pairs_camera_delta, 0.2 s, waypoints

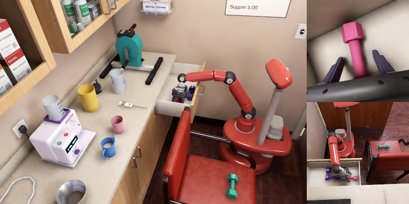R 192 24 1876, -15 94 31, -87 -28 41, 68. Camera 1969, -7 -75 -66

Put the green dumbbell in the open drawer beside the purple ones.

position x=-1 y=-12 z=-11 rotation rx=+0.1 ry=+0.1 rz=-0.1 grip=+32
